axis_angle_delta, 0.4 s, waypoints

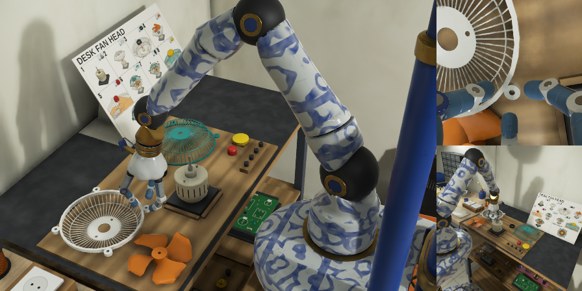R 521 66 69, 11 13 -98, -70 -70 -17, 34, tips 0 -25 147, 22 13 147, -21 12 146. Base. Camera -107 801 960, 39 -69 -61, -88 -47 -4

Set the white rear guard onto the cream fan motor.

position: 0.2 0.2 -2.3; rotation: -0.85 0.53 0.00 1.8; thumb: 0.0 0.0 0.0; index: -0.1 0.0 0.0; middle: 0.0 0.0 0.0
base: 0.0 0.0 0.0
